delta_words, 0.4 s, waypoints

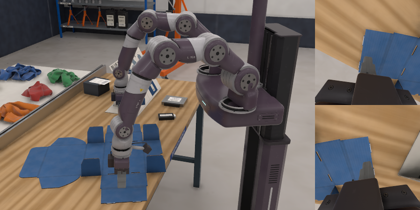R -185 756 1577, -4 100 -1, -10 1 99, 0. L -129 754 1016, -5 100 0, -10 -1 100, 0. Base. Camera 821, 0 41 91, 100 1 0

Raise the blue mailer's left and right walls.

R right 2 down 43 away 29 tipaway 1 tipright 3 L right 8 down 43 near 28 tipright 3 B500500500
